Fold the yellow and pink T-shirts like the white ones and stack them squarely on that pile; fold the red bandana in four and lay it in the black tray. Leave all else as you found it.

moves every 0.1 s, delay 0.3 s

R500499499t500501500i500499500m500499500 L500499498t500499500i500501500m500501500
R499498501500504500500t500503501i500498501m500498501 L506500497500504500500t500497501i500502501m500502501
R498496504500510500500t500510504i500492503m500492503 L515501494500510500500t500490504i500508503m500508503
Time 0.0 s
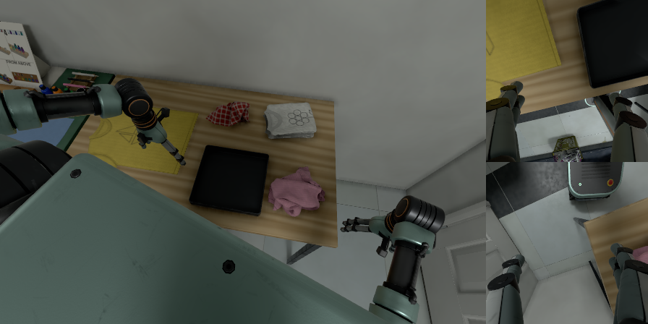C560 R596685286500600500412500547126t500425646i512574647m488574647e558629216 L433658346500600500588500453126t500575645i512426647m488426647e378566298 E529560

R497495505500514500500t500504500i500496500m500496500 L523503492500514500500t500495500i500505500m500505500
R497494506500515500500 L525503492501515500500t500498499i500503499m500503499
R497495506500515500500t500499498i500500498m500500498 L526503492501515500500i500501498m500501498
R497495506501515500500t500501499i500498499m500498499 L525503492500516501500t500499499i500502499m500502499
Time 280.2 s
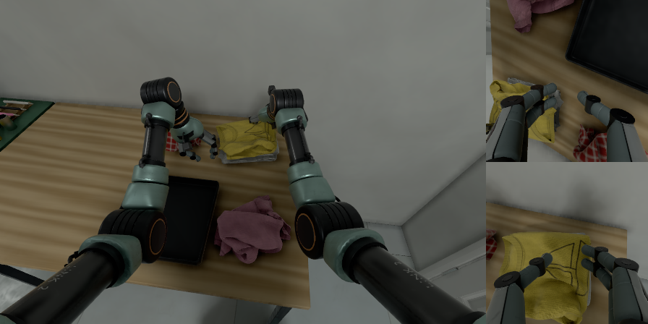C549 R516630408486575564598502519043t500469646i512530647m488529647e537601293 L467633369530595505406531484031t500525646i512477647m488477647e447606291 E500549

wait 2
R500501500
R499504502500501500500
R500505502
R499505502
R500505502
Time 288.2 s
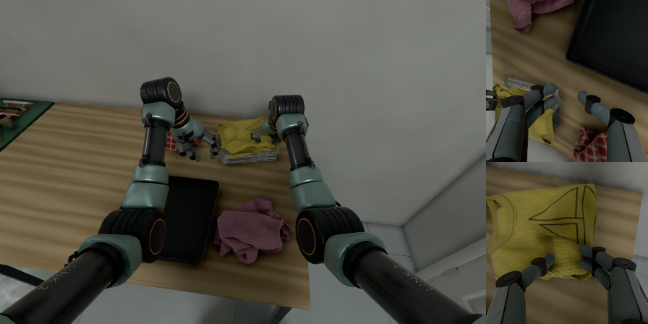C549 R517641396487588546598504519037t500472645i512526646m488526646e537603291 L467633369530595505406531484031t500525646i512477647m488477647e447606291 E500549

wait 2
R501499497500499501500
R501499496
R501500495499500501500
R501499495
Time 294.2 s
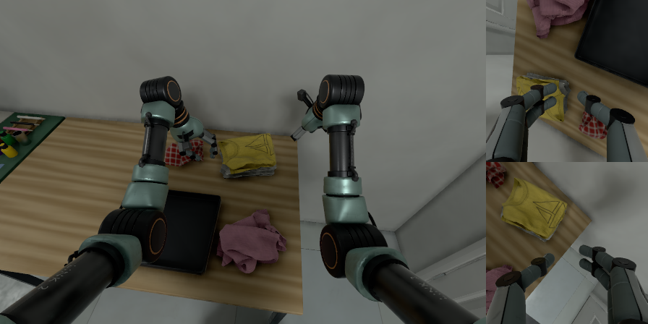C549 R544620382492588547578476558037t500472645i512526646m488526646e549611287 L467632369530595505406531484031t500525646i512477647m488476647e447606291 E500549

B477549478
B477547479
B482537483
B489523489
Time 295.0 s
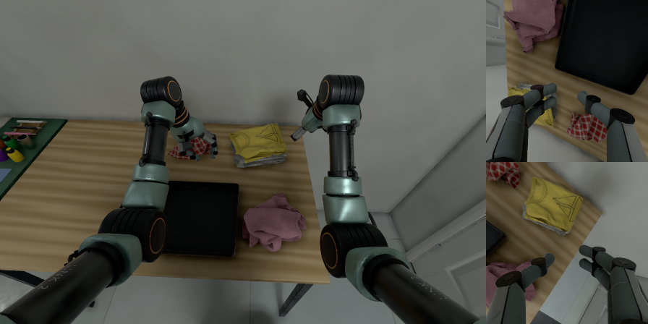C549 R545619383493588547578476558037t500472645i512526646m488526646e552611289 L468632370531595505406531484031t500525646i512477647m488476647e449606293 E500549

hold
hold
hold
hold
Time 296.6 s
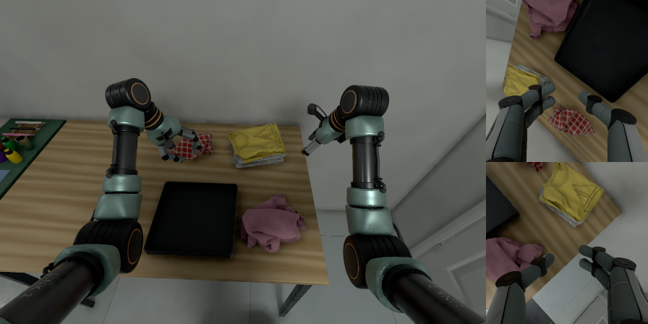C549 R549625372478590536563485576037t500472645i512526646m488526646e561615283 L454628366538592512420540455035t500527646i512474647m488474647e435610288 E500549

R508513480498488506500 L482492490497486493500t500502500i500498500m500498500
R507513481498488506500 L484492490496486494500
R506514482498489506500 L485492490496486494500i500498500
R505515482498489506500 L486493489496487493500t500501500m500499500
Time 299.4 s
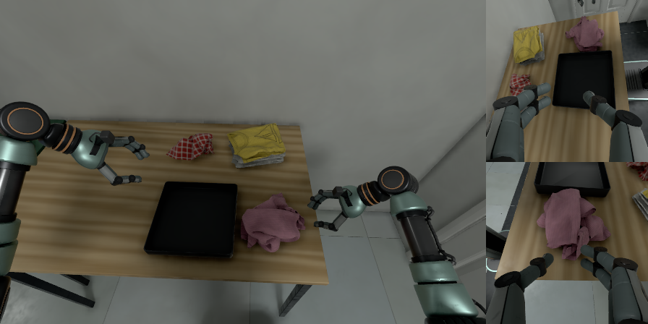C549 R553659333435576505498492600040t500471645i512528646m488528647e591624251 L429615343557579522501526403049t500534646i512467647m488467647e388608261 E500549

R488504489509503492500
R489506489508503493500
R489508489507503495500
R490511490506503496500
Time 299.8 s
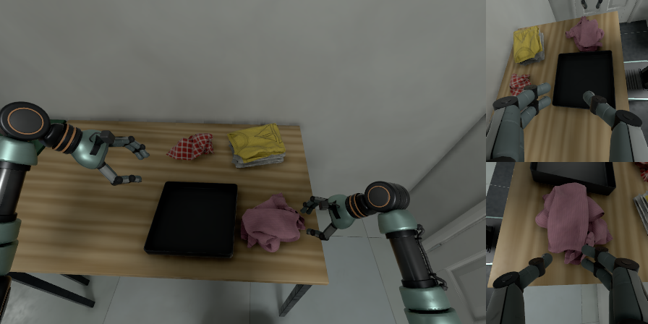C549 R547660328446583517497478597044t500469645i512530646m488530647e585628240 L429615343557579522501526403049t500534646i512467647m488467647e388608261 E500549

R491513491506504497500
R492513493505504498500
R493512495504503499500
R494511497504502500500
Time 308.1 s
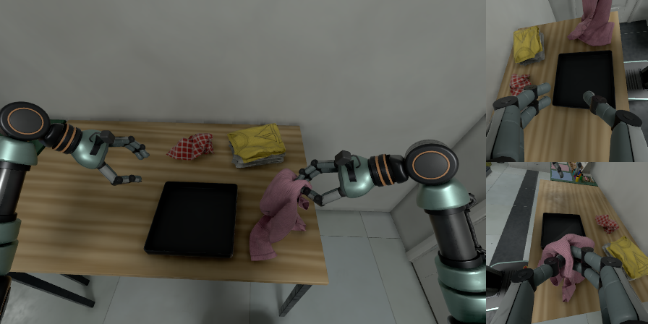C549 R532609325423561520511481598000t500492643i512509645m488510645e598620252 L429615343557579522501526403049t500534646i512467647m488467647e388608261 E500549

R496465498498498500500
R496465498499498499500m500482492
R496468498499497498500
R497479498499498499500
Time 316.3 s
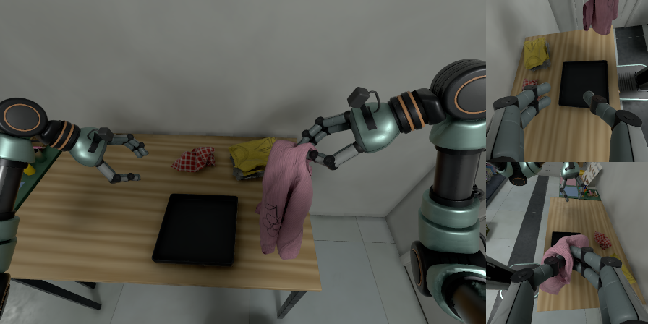C549 R528580324424564512503486599000t500492643i512509645m488510645e589612279 L429613343557579522501526403049t500534646i512467647m488467647e388608262 E500549

R501479498e499480501 L501479499e502480502
R501480498e499480500 L501480498e502481501
R500478498e498479501 L500478498e502480502
R500479499e498480500 L500479498e502480501
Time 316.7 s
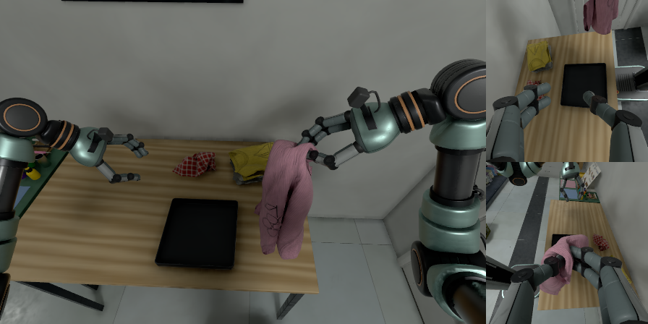C549 R528580324424564512503486599000t500492643i512509645m488510645e590611279 L429613343557579522501526403049t500534646i512467647m488467647e388607262 E500549

R500480499e498480499 L500480499e502480501
R501483499e499481496 L500483499e503481500
R501489498e499487496 L500489499e503487500
R501495498 L501495498
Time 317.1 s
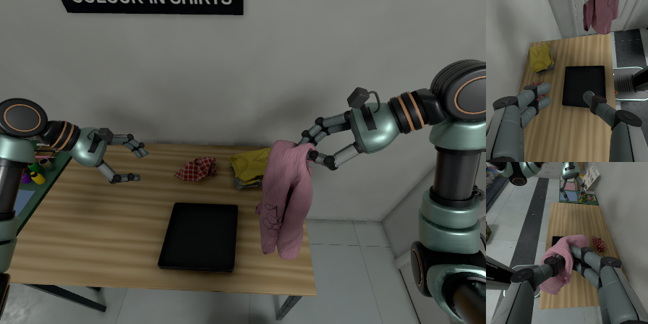C549 R528581324424564512503486599000t500492643i512509645m488510645e589611279 L429613343557579522501526403049t500534646i512467647m488467647e388607262 E500549

hold
hold
hold
hold
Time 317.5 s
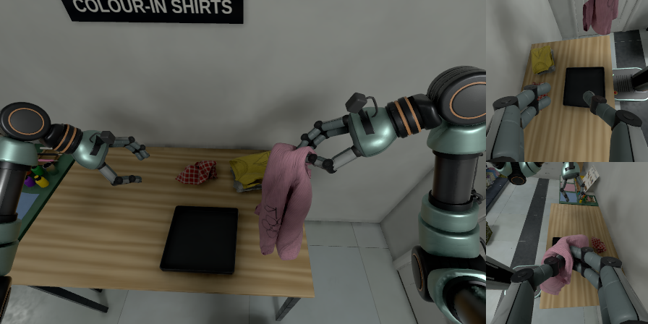C549 R528582324424564512503486599000t500492643i512509645m488510645e590612277 L429615343557579522501526403049t500534646i512467647m488467647e388608261 E500549

hold
hold
hold
hold
hold
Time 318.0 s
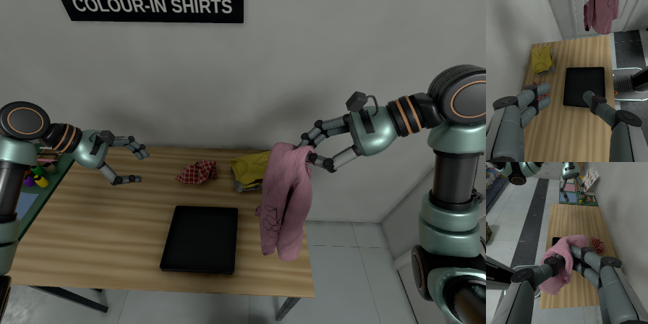C549 R528582324424564512503486599000t500492643i512509645m488510645e590612277 L429615343557579522501526403049t500534646i512467647m488467647e388608261 E500549

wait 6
R498499499499498502500 L508501500498501496500
R496499499498496503500 L517503502495503491500
R495498500498496504500 L521504503494504489500
R495498500498496504500 L521503504494504489500
R495498500498496504500 L521503503494504489500
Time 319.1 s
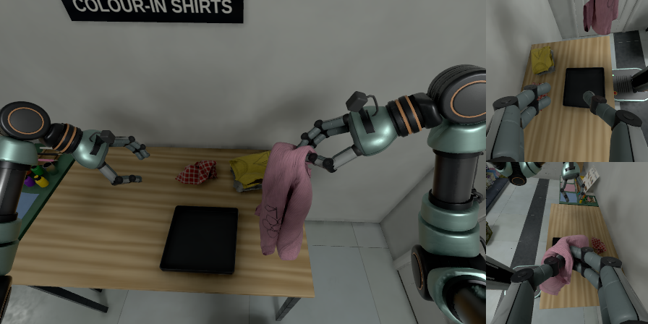C549 R528582324423563511502486599000t500492643i512509645m488510645e589612278 L431615343559578521501525403049t500534646i512467647m488467647e389609262 E500549

R495498498498495504500 L521503502495504489500
R495498498498495504500 L521503501495504489500
R495498499498496505500 L521504502495504488500
R494498499498496505500 L521504503495505488500
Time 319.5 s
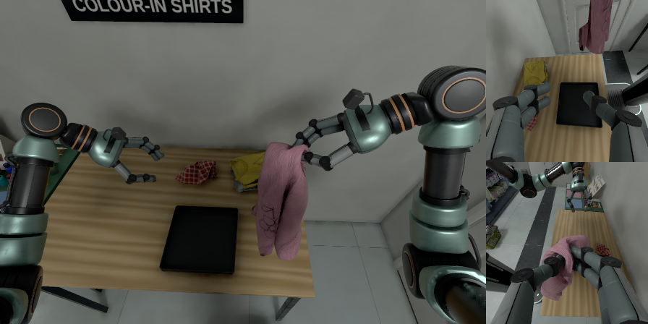C549 R526582324419559504497489599000t500492643i512509645m488510645e586613278 L439617344572569510498516401049t500534646i512467647m488467647e397612267 E500549

R494499499498496504500 L520504503495505489500
R495499500498495504500 L521504503495505488500
R495498500498495505500 L520504503495505488500
R495498499498496505500 L521503503496506489500
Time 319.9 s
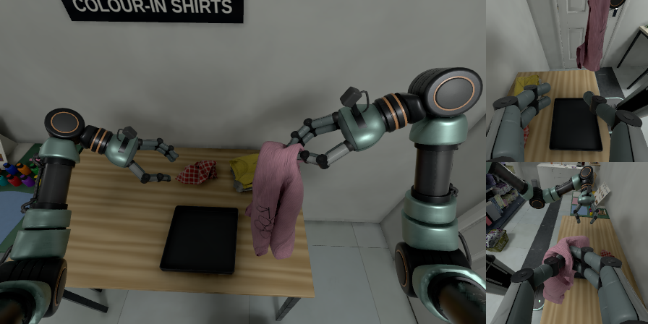C549 R524581324416554498492492599000t500492643i512509645m488510645e583613279 L447619346581558502495510401049t500534646i512467647m488467647e405614271 E500549

R494498498498496505500 L522504502496506489500
R495498498498496505500 L522504502496506488500
R495499499498496505500 L521504502495505488500
R495499500499496504500 L520504503496505489500
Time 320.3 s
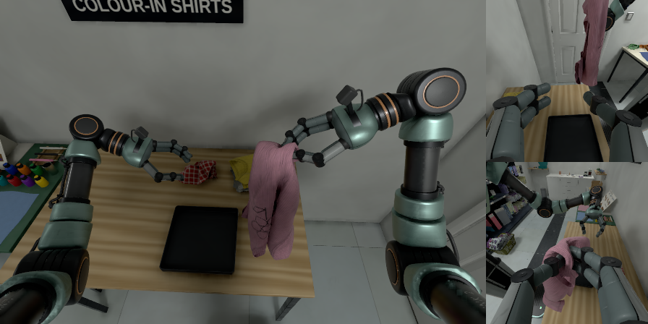C549 R521581324413548489485494599000t500492643i512509645m488509645e580614280 L457621347591541490487504401049t500534646i512467647m488467647e413615276 E500549

R494498499499496504500 L519504503496505489500
R496498499499497503500 L512502501498504493500
L505500499
hold
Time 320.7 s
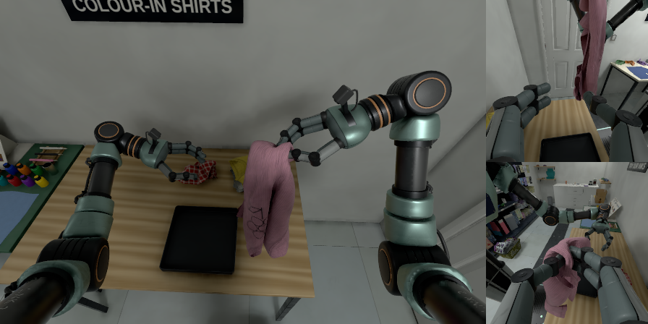C549 R519581324411542484480496598000t500492643i512509645m488509645e576615280 L465622349595526481480500402049t500534646i512467647m488467647e420613281 E500549

hold
hold
hold
R500499498
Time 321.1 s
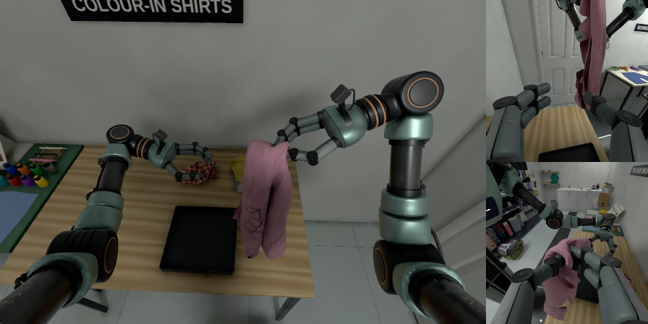C549 R517580324410539480477496597000t500492643i512509645m488509645e575615280 L469623349596517476476500403049t500534646i512467647m488467647e423612283 E500549

hold
hold
hold
hold
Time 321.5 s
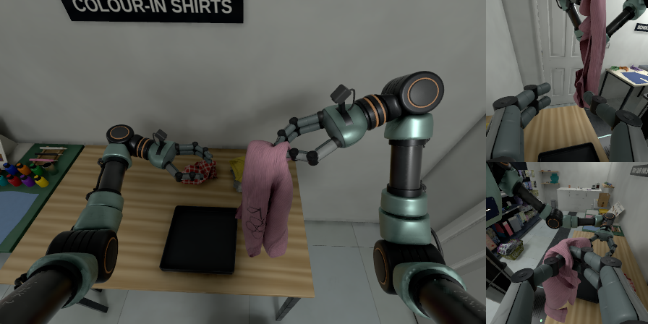C549 R517580324410539480477496597000t500492643i512509645m488509645e575615281 L469623349596518476476500403049t500534646i512467647m488467647e423612284 E500549

hold
L500499498
hold
hold
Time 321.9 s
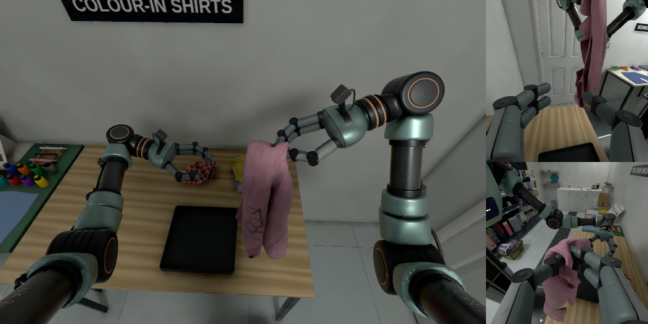C549 R517580324410539480477496597000t500492643i512509645m488509645e575615281 L469623349596518476476500403049t500534646i512467647m488467647e423612284 E500549

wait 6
L499505496493498501500
L498512494486496502500t500501500i500499500m500499500
L497516494482495502500
L497515494482495502500
L497516494482496502500
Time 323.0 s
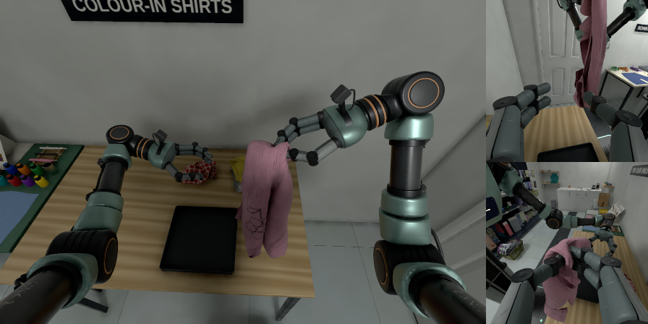C549 R517580324410539480477496597000t500492643i512509645m488509645e575615281 L469624349596517477477496403049t500534646i512467647m488467647e423612283 E500549

L498516494483496502500i500499500m500499500
L498515494483496502500
L497515494483496502500
L497515494483496502500
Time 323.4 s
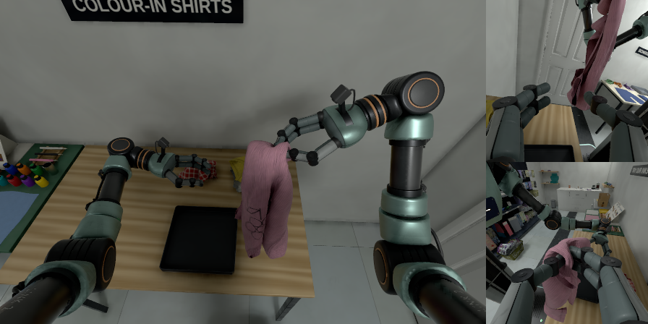C549 R517580324410539480477496597000t500492643i512509645m488509645e575615281 L468631347597514479484470406050t500534646i512467647m488467647e422615280 E500549

L497515494482496502500t500501500i500499500m500499500
L497515494482496502500
L497516494483496502500
L498516494483496502500
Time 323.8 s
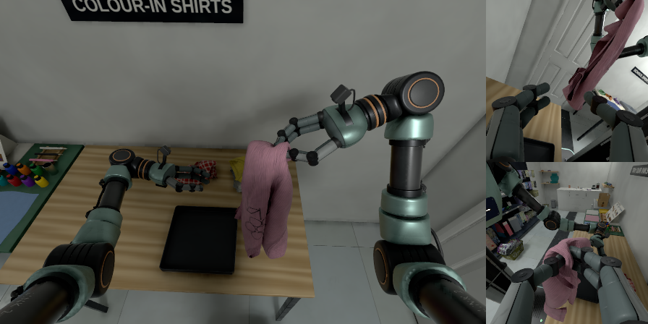C549 R517580324410539480477496597000t500492643i512509645m488509645e575615281 L467638345598511481490448415051t500534646i512466647m488466647e422616278 E500549

L498515494483496502500t500501500
L498515494482496502500
L497515494482496502500
L497515493482497502500
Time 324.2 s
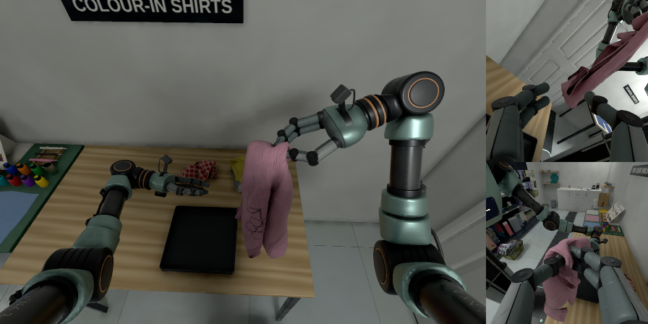C549 R517580324410539480477496597000t500492643i512509645m488509645e575615281 L466645343598509484496428431052t500535646i512466647m488466647e421617277 E500549

L498515494483497502500t500501500i500499500m500499500
L498516494482496502500
L498515494482496502500
L497515493482496502500
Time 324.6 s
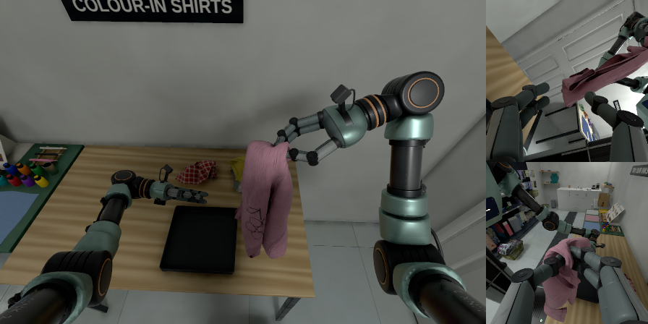C549 R517580324410539480477496597000t500492643i512509645m488509645e575615281 L465651342599508487501414449053t500536646i512466647m488466647e421618276 E500549

L497515494483497501500i500499500m500499500
L498515493482497501500
L499513494483497502500
L499508496490498502500
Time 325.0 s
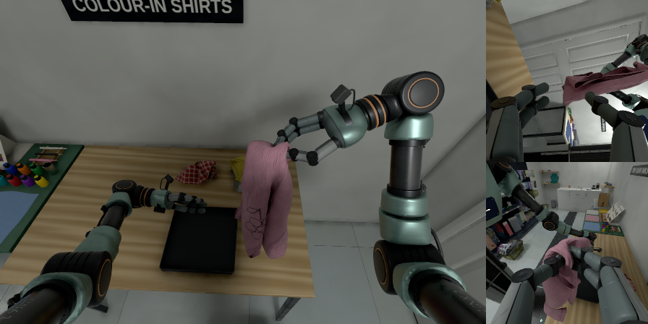C549 R517580324410539480477496597000t500492643i512509645m488509645e575615281 L464658340599507491505403477054t500536646i512465647m488465647e421618275 E500549

L499502498497499501500
hold
hold
hold
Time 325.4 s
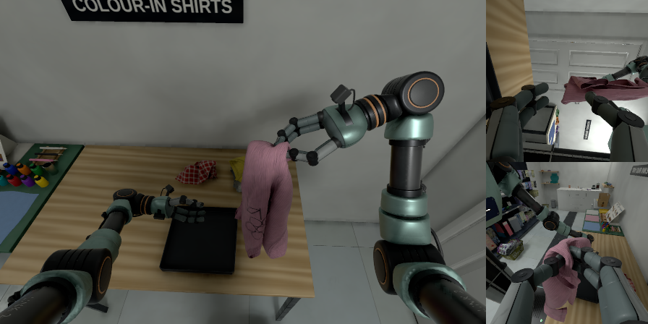C549 R517580324410539480477496597000t500492643i512509645m488509645e575615281 L463664338599507493507400499055t500536646i512464647m488464647e421617276 E500549

hold
hold
L501498499
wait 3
R499496498 L501497497508501498500
R498492498 L501495496516501497500t500499500i500501500m500501500
R498490499 L501494496520502496500
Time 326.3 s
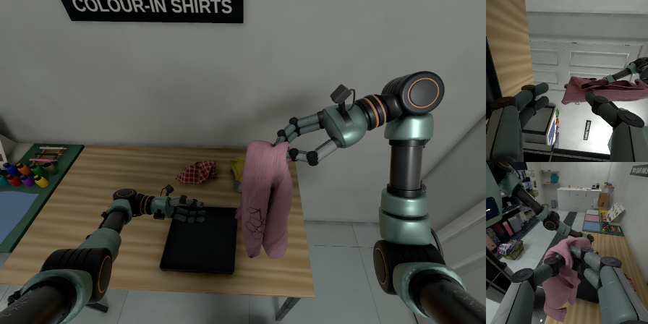C549 R517580324410539480477496597000t500492643i512509645m488509645e575615281 L463664338599507493507400499055t500536646i512464647m488464647e421617277 E500549

R498490499 L500495495519502496500
R498490499 L501495496520502495500i500501500m500501500
R498491499499501501500 L501495495519501495500t500499500
R498491498 L501495496519501496500t500495499i500503499m500503499
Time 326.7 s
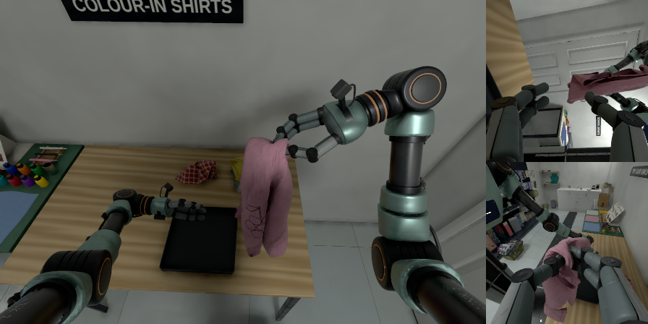C549 R516577324410539480477496597000t500492643i512509645m488509645e574614282 L463663338600505492503403478054t500536646i512465647m488465647e421618276 E500549

R498491498 L501495495519501496500t500498500i500502500m500502500
R498491498 L502495495520500495500t500497500i500503500m500503500
R498491499 L502495494519500495500t500500501i500500501m500500501
R498491499500500501500 L502496494519500495500t500501500
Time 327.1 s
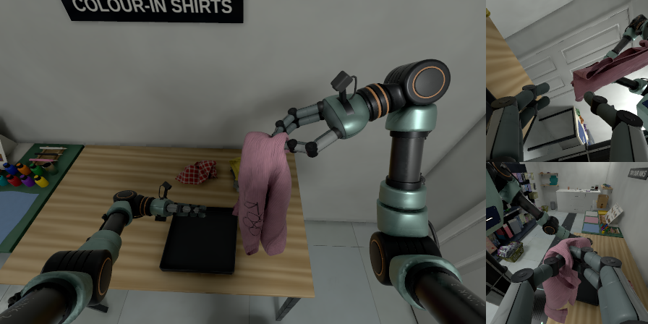C549 R515574324410538481478497597000t500492643i512509645m488509645e573613284 L463662336600501491497412452050t500533645i512467646m488467646e421618276 E500549

R498491499 L502496495519500495500t500501500i500501500m500501500
R499492498 L502495496519500495500i500501500m500501500
R499492498499500500500 L502495495519499495500t500499500
R499492498 L502496494519499494500i500501500m500501500
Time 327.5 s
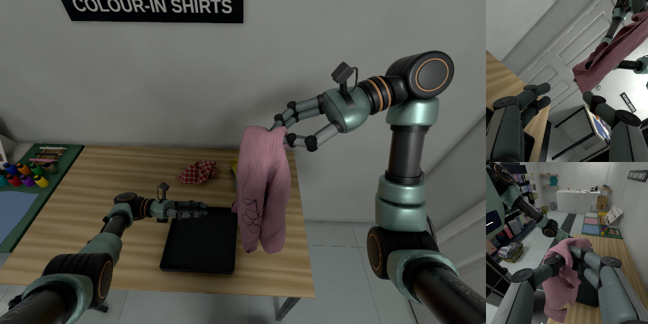C549 R515571324410538481478497597000t500492643i512509645m488509645e572611286 L464660335600497491492427432048t500533646i512467647m488467647e421618275 E500549

R498491498500500501500 L502496494518499494500
R498492499500500501500 L503495495518498494500i500501500
R498492499 L503496495518498495500t500499500m500501500
R499492498 L503496494519497495500i500501500
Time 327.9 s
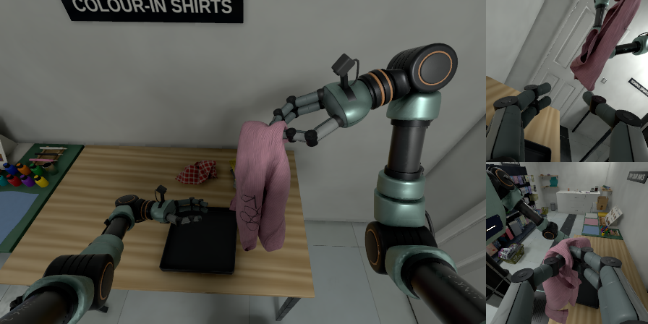C549 R514568324409538481478497597000t500492643i512509645m488509645e571610288 L465659333599491490487453413047t500533646i512468647m488468647e422619274 E500549

R499492498 L502496494519497494500
R499493498 L503497493518497494500t500499500i500501500m500501500
R499493499499500501500 L503496495518497494500
R499493499 L503497494518496494500t500499500i500501500m500501500
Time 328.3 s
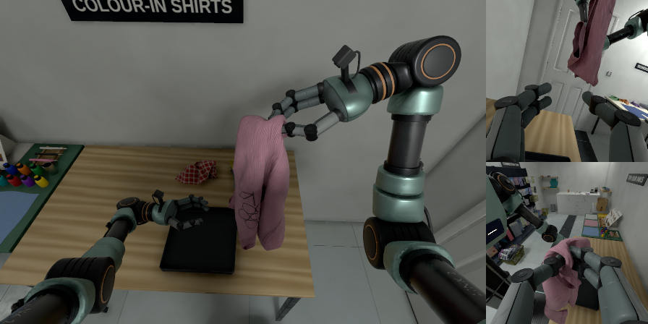C549 R513565324409537481478497598000t500492643i512509645m488509645e570608289 L466658332599486491488479403046t500532646i512469647m488469647e422620273 E500549

R498493499 L503496495518496495500t500499500
R498493498 L504496494518495495500i500501500m500501500
R499493498 L504497493518495495500t500499500
R499493498 L504497493518495494500i500501500m500501500
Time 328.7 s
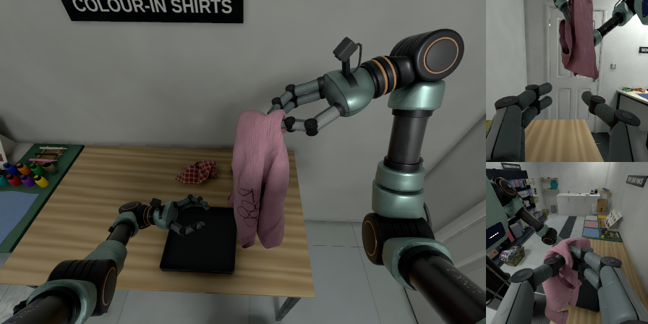C549 R512562324409536480478498598000t500492643i512509645m488509645e569607291 L467657330598480492493506400044t500531646i512470647m488470647e423620272 E500549

R499493499499501501500 L504496494518494494500t500499500
R499493499 L505497494517494494500i500501500m500501500
R499493499 L506498493518493494500t500499500
R499493498 L506497493518493495500i500501500m500501500
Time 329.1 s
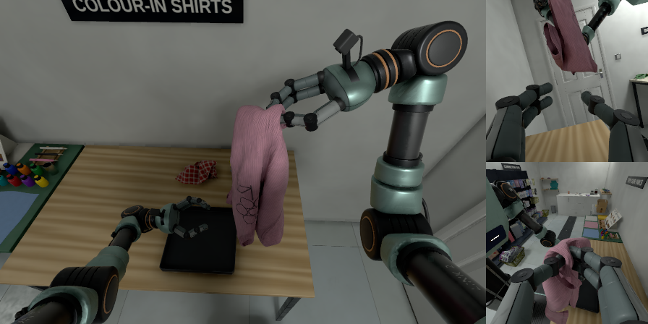C549 R512559324409536480478498598000t500492643i512509645m488509645e568605293 L468655328596475493501532405043t500530646i512470647m488470647e424622270 E500549

R499494498 L506497493518493495500t500499500
R499494498 L506497493517493494500i500501500m500501500
R499494499 L506497493517492494500t500499500
R499494499 L506497492517492494500i500501500m500501500
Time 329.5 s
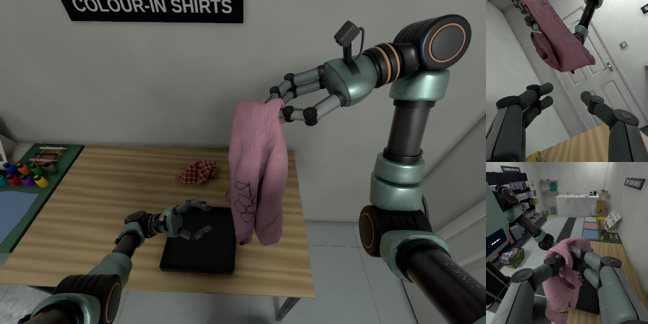C549 R511557324408535481479499598000t500492643i512509645m488509645e568604293 L470655326595470495512552416041t500529646i512471647m488471647e426624267 E500549

R499493499499500500500 L507497492517491494500t500499500
R499493498 L507497493517491494500i500501500m500501500
R499494498 L507498493516491494500
R499494498500500501500 L507498492516490494500
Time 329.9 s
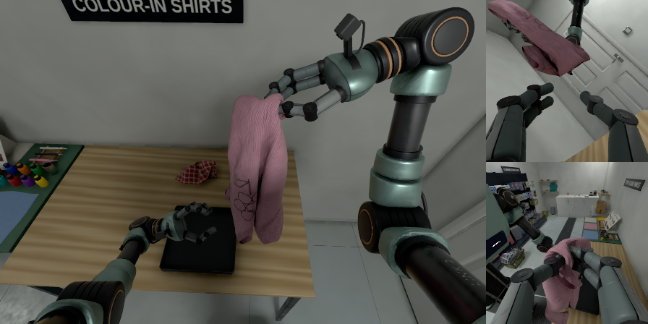C549 R511555324408535481479499598000t500492643i512509645m488509645e567603295 L472654324593463497525570433039t500529646i512472647m488472647e428626264 E500549

R499494499 L508498492516489494500i500501500m500501500
R499494498 L508497492516489494500
R499495498 L508498492516489495500
R499495498 L508498492515488495500
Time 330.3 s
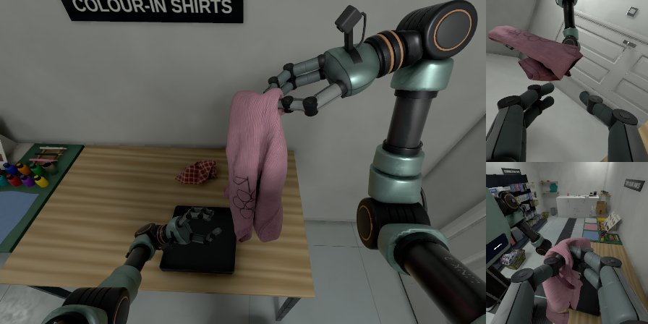C549 R510553324408535480479499598000t500492643i512509645m488509645e566601296 L476653321589455500541581459038t500528646i512473647m488473647e430627262 E500549

R499495499499500500500 L508498493514489495500
L505499494509493496500
hold
hold
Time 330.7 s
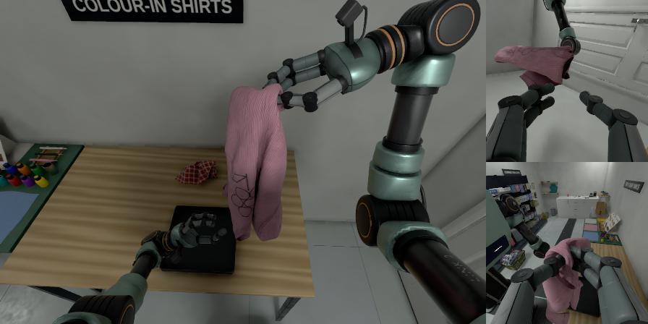C549 R510551324408534480479499598000t500492643i512509645m488509645e566600297 L479653319585448504552584485037t500528646i512473647m488473647e433629259 E500549

hold
hold
hold
hold
hold
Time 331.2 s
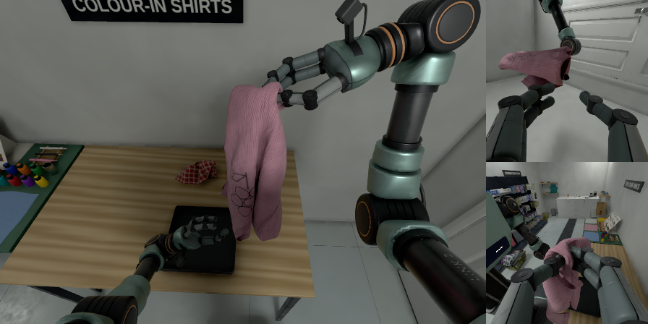C549 R510550324408534480479500598000t500492643i512509645m488509645e566600297 L480653318584445504555583492037t500528646i512473647m488473647e435629259 E500549

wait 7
L501497501494504500500
L501496504488508500500
L501495505485510499500
L501495505484511499500
L502495505485511499500
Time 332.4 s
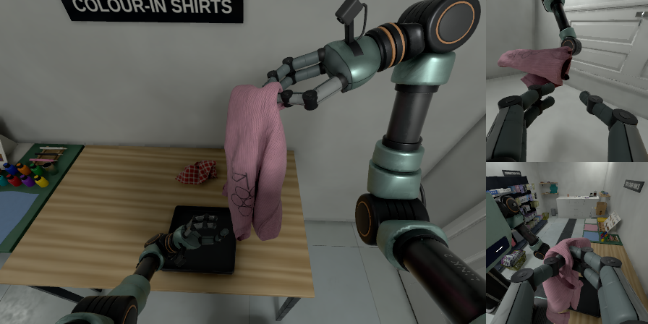C549 R510550324408534480479500598000t500492643i512509645m488509645e566600297 L480652319584446504554583485037t500528646i512473647m488473647e435629259 E500549

L502495504485510499500i500499500m500499500
L502495503486510499500
L501495503486510500500
L501494504486510500500
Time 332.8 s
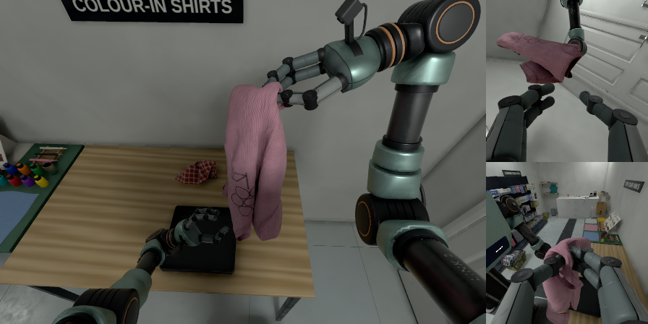C549 R510550324408534480479500598000t500492643i512509645m488509645e566600297 L480651321584445503551576459037t500528646i512473647m488473647e435628261 E500549

L502495503487509500500t500501500
L502494503488508499500
L502495503488508499500
L502495503488509500500
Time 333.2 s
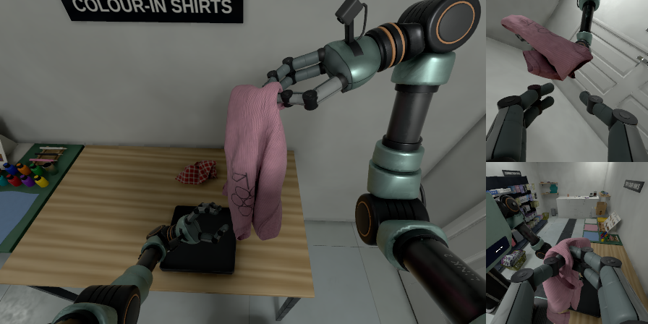C549 R510550324408534480479500598000t500492643i512509645m488509645e566600297 L481649323584445503544565438038t500528646i512473647m488473647e435627263 E500549

L502495503488509500500
L502494502488508499500
L502494501489507499500
L502494501490507500500
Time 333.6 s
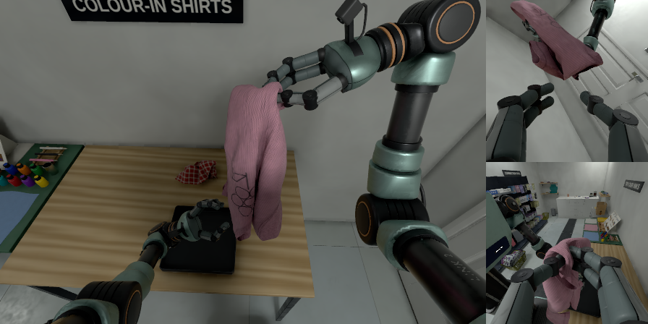C549 R510550324408534480479500598000t500492643i512509645m488509645e566600297 L482648325584445502535552422039t500529646i512473647m488473647e436626264 E500549

L502494501490508500500
L502494501490508500500
L502494501491507500500
L503494501491506500500
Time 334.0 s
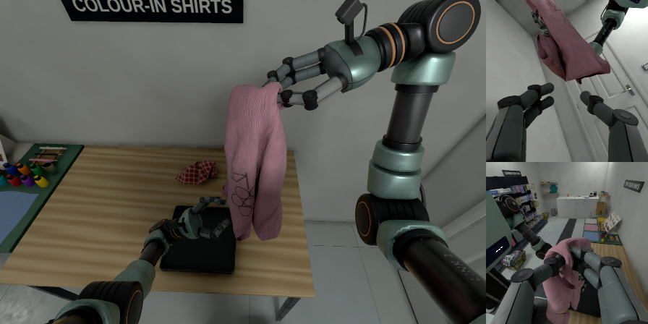C549 R510550324408534480479500598000t500492643i512509645m488509645e566600297 L483646326583445501527538412039t500529646i512473647m488473647e436626264 E500549

L503494501491506500500
L503494500492506500500
L503494500493506500500
L503494501493505500500
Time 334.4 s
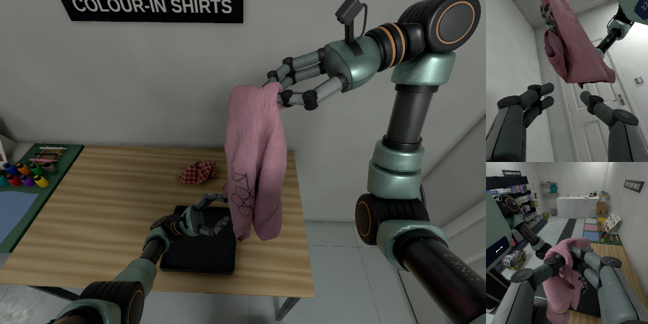C549 R510550324408534480479500598000t500492643i512509645m488509645e566600297 L484644327583445501517525405039t500529646i512473647m488473647e437626264 E500549

L503494501493505500500
L504494500494505500500
L504494500495504500500
L502495499497503499500
